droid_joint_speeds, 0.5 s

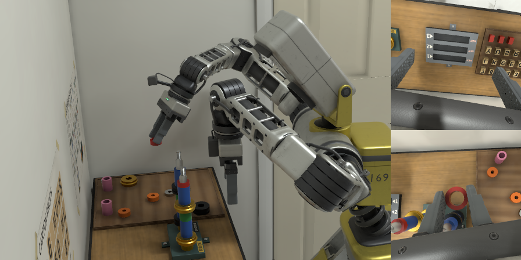R joints 128 42 -103 108 -85 70 49, 488 -118 297, 53 18 -83, 32 -95 0, 30. L joints 146 59 -106 115 130 -107 58, 305 245 322, 0 0 -100, 0 100 0, 110. Torso joints 274. Base. Camera 363 1465 945, 1 -93 -37, -100 1 -5

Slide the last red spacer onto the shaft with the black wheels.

[0.19, -0.08, 0.03, 0.36, 0.00, 0.15, 0.65, 0.81, 0.00, 0.00, 0.00, 0.00, 0.00, 0.00, 0.00, 0.00, -0.001, 0.000, 0.000, 0.000]
